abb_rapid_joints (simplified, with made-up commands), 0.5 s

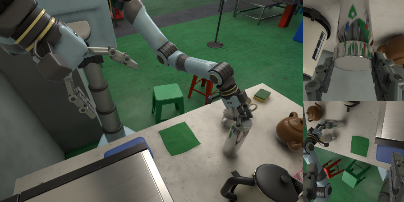R joints 87 -14 34 31 -106 -158, 647 35 553, 5 53 -85, 10 -84 -53, 104. L joints 36 22 66 4 -71 23, 657 495 221, 49 30 -82, -53 85 0, 63. Torso joints 602. Camera 939 10 768, -70 25 -67, 39 92 -7
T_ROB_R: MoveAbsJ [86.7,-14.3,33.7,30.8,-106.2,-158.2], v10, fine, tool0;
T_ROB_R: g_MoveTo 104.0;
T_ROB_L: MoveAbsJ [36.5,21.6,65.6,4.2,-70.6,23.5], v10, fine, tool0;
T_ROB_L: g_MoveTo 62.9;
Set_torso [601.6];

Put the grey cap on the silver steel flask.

T_ROB_R: MoveAbsJ [87.0,-14.3,33.0,30.8,-105.8,-158.4], v10, fine, tool0;
T_ROB_L: MoveAbsJ [35.8,21.4,65.2,3.9,-69.6,23.8], v20, fine, tool0;
T_ROB_L: g_MoveTo 53.8;
